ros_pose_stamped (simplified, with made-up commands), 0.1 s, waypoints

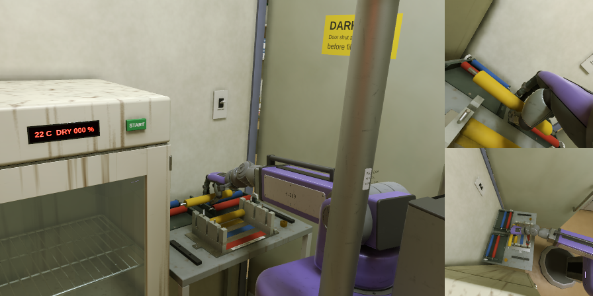R 720 9 116, 40 8 -91, 90 17 40, 22, tips 16 26 122, 23 63 123, 6 62 123, -8 28 65, -17 31 57. Base. Camera -418 602 652, 84 -47 -26, -48 -88 5
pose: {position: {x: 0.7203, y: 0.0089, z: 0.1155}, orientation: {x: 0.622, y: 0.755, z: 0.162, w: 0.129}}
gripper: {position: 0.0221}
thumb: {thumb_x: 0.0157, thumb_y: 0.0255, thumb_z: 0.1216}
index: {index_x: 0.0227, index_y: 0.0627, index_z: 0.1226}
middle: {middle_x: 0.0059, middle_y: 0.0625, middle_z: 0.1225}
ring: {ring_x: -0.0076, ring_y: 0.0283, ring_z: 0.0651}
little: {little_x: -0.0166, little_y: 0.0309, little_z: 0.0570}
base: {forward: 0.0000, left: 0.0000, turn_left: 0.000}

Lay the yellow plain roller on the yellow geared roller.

pose: {position: {x: 0.7011, y: -0.0296, z: 0.1217}, orientation: {x: 0.628, y: 0.757, z: 0.141, w: 0.116}}
gripper: {position: 0.0077}
thumb: {thumb_x: 0.0167, thumb_y: 0.0465, thumb_z: 0.1156}
index: {index_x: 0.0215, index_y: 0.0521, index_z: 0.1198}
middle: {middle_x: 0.0055, middle_y: 0.0522, middle_z: 0.1184}
ring: {ring_x: -0.0078, ring_y: 0.0283, ring_z: 0.0640}
little: {little_x: -0.0159, little_y: 0.0313, little_z: 0.0574}
base: {forward: -0.0002, left: 0.0000, turn_left: 0.000}
